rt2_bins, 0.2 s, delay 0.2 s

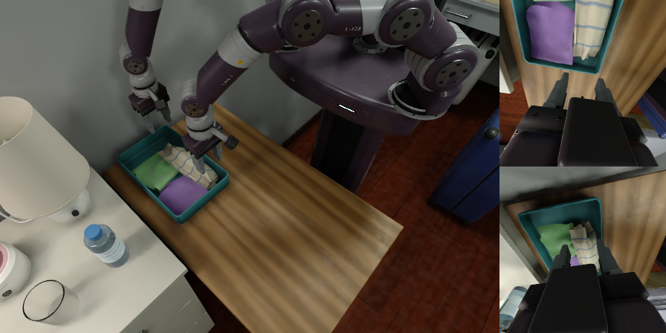R 423 -384 142, -1 0 -100, -100 0 1, 52. L 421 -158 141, -1 0 -100, -100 0 1, 52. Base. Camera 706 275 790, -43 -42 -80, -68 73 -2

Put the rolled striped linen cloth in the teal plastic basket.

0 117 132 141 127 128 128 75 125 151 139 128 128 129 72 128 128 128
